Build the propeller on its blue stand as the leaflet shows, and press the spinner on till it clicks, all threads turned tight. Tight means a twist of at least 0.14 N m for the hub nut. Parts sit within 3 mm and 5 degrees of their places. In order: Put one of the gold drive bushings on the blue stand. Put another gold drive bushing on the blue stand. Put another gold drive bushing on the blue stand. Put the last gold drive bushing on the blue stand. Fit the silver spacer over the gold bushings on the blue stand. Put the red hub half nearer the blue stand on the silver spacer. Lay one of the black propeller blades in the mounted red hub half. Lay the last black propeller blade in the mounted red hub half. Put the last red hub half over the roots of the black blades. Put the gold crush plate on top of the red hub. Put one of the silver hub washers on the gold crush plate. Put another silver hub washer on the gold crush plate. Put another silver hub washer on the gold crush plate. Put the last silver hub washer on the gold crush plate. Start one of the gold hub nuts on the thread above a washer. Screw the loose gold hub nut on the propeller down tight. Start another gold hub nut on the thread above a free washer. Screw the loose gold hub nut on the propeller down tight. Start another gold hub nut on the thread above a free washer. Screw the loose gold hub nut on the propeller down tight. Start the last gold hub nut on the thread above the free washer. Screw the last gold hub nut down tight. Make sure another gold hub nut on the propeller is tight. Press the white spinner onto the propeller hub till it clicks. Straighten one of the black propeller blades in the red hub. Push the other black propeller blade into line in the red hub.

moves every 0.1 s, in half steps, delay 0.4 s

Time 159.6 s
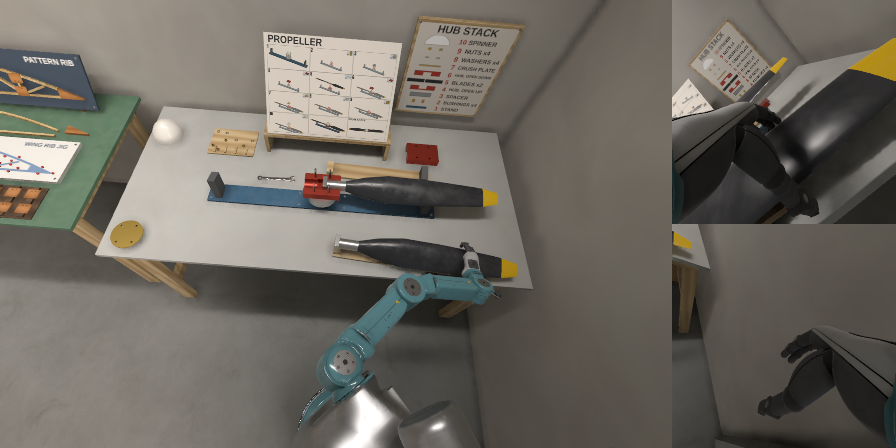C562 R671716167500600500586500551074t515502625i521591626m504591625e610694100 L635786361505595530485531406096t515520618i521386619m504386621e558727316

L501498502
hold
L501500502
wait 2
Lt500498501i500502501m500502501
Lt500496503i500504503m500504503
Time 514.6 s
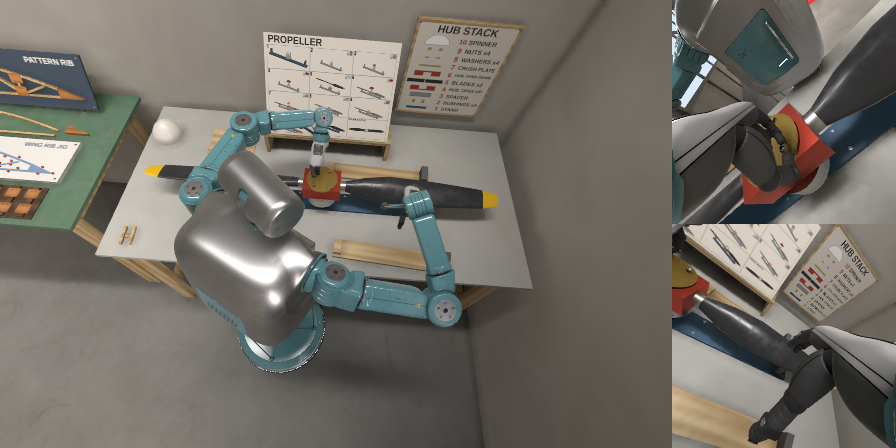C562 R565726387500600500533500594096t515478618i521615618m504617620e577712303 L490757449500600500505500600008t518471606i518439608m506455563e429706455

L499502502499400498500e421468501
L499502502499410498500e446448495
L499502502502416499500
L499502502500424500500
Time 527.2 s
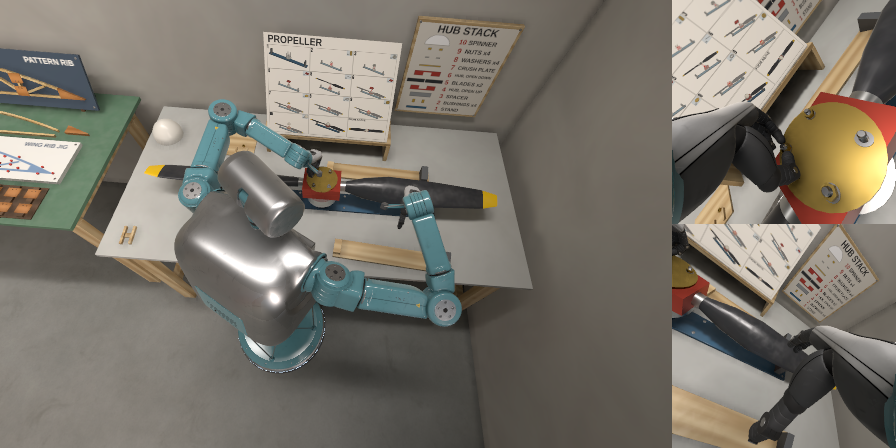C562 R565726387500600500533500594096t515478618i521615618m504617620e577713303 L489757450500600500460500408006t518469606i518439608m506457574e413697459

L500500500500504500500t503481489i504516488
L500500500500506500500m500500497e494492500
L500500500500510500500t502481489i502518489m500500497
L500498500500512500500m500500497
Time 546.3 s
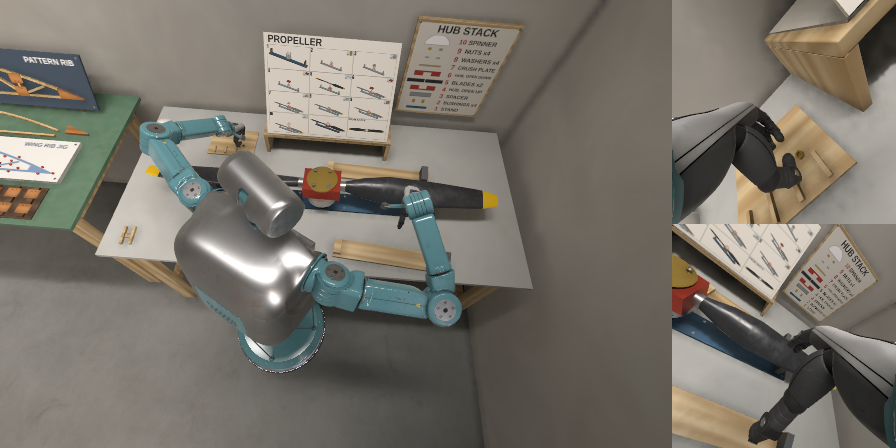C562 R565726387500600500533500594096t515478618i521615618m504617620e577712303 L401789517499600500484500401013t517473606i517433608m507456574e355707443

L501538502502512499500
L500540500500508500500
L500532500
L500522500
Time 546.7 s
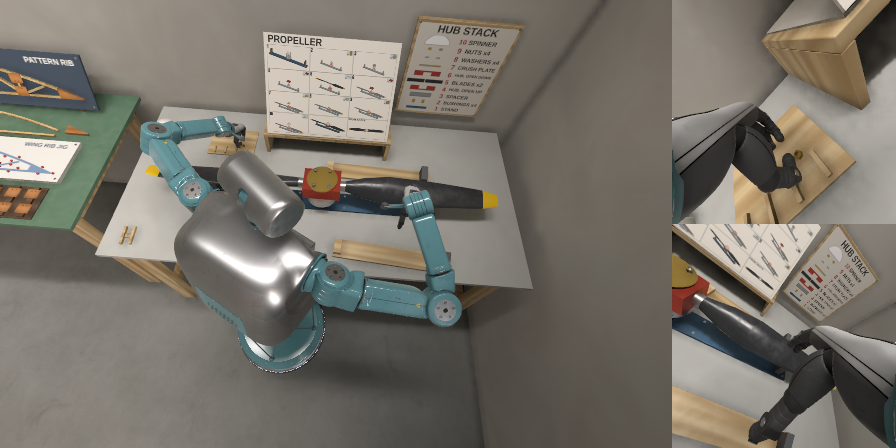C562 R565726387500600500533500594096t515478618i521615618m504617620e577712303 L401791518500600500480500402013t517473606i517433608m507456574e356707443

hold
hold
Li500500501
hold
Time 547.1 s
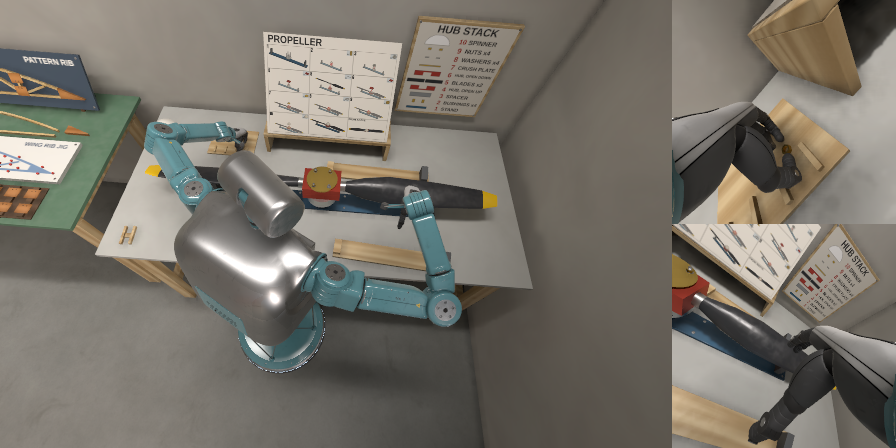C562 R565726387500600500533500594096t515478618i521615618m504617620e577712303 L401798518500600500475500403013t517473606i517433608m507456574e359709445

Lt500498501i500502501
Lt500495501i500504501
hold
Li500505500
Lt500498500i500505500
Li500505500
Lt500498500i500505501
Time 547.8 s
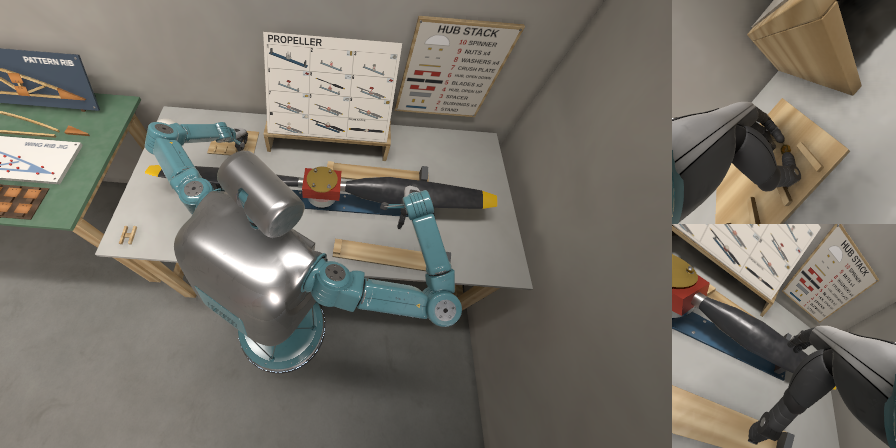C562 R565726387500600500533500594096t515478618i521615618m504617620e577712303 L401798518501600500475501403009t517470607i518436608m507456574e359710445

Lt500501499i500501499
L498506499t501498498i501502498m500500498
Lt501495497i501504497m500500497
Lm500500497
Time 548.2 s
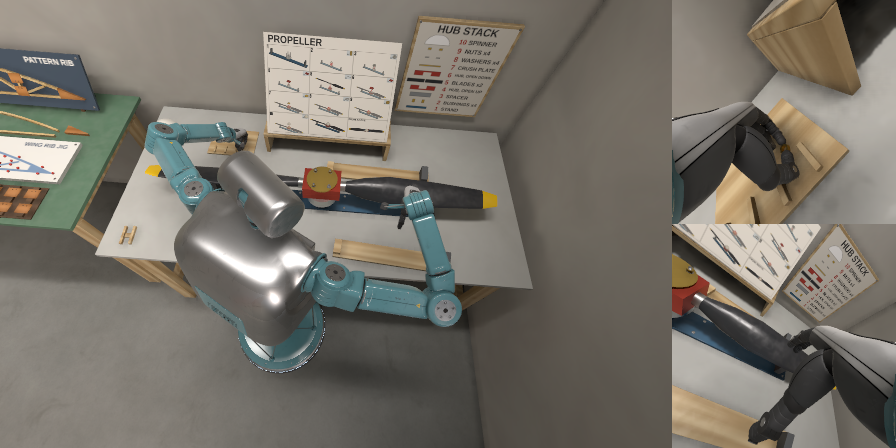C562 R565726387500600500533500594096t515478618i521615618m504617620e577712303 L401798518501600500475500403004t517467607i518441608m507456574e359710445

Lt501494498i501506499m500500497
Li501506498m500500497
Lm500500497
Lt501494497i501507497m500500497
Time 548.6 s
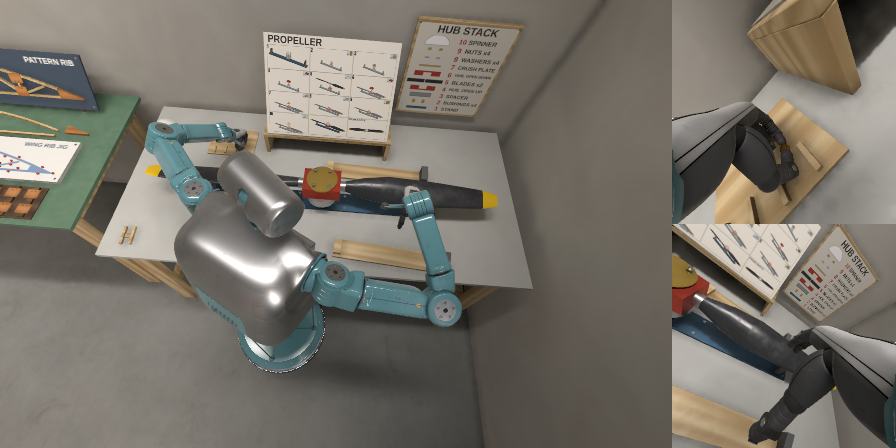C562 R565726387500600500533500594096t515478618i521615618m504617620e577712303 L401798518501600500475501403002t518466605i519442606m507456572e359710445

L499504498
L499496498m500500497
L499488498e489504491
L500470500m500500497
L499454498
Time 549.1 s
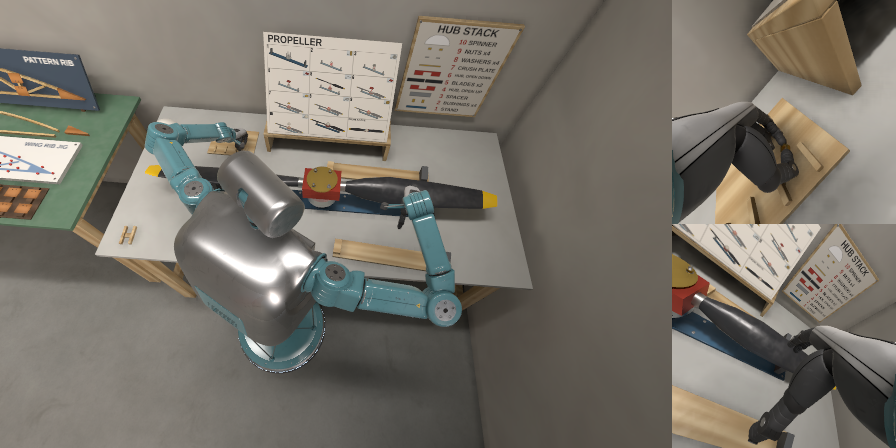C562 R565726387500600500533500594096t515478618i521615618m504617620e577712303 L401798518501600500475501403002t518466606i519442607m507456568e359710445

L506434498500498500500
L515418493500496500500m500499499
L532410482500492500500
L548412473498490501500
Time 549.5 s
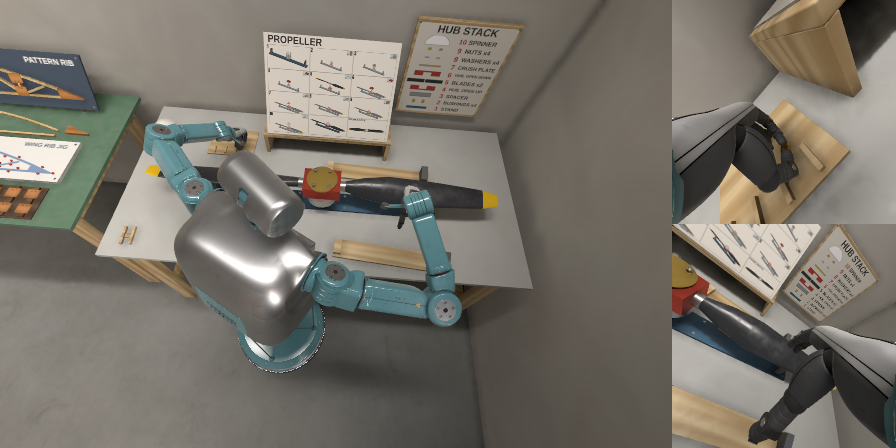C562 R565726387500600500533500594096t515478618i521615618m504617620e577712303 L401795518500600500475500403002t518466606i519442607m507456565e357710444

L562422464498488501500
L571430460500488500500
L577440452500486500500
L581448449498486501500
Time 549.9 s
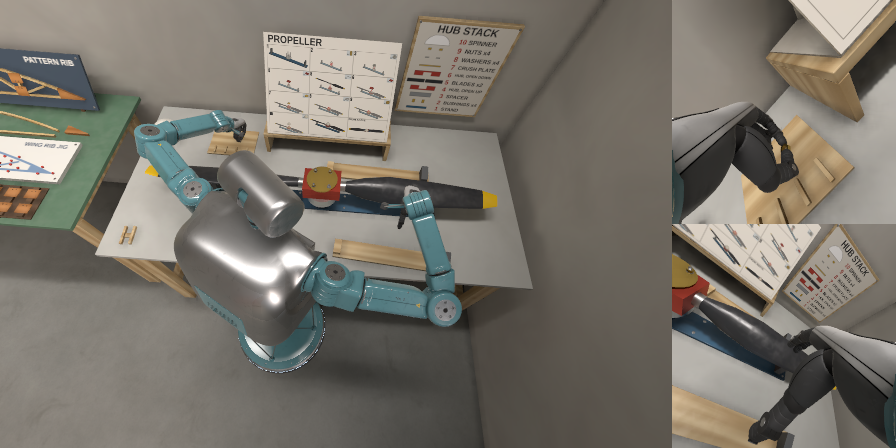C562 R565726387500600500533500594096t515478618i521615618m504617620e577712303 L404779516501600501478501402002t518466606i519442607m507455563e352707440

L581456444498484501500e543474533
L585460441500484500500
L584464439500484500500
L583468437498482501500
